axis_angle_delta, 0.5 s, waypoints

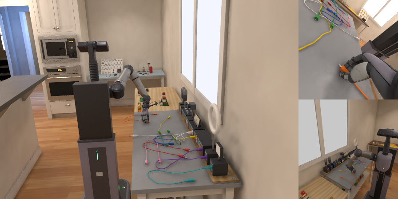R 167 -384 814, -9 -16 -98, -88 47 1, 16, tips 14 26 105, 17 55 106, 4 53 105, -11 48 102. Base. Camera -1713 -326 1582, 96 -4 -29, -5 -100 -4

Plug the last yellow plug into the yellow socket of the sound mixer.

position: 1.0 -2.9 4.6; rotation: 0.01 0.00 1.00 12.3; gripper: 3.9; thumb: -0.1 -1.2 -0.1; index: 0.1 1.0 -0.1; middle: 0.0 1.2 0.0; ring: 0.0 1.7 0.0
base: 0.0 0.0 0.0
